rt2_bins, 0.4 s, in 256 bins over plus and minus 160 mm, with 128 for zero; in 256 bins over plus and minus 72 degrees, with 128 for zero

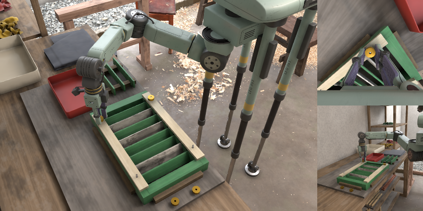R 747 -65 102, 0 0 -100, -69 -72 0, 25. Base. Camera 1007 747 981, -39 -59 -71, -83 56 0

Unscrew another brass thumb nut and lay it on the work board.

0 128 128 128 128 128 220 254 128 128 128
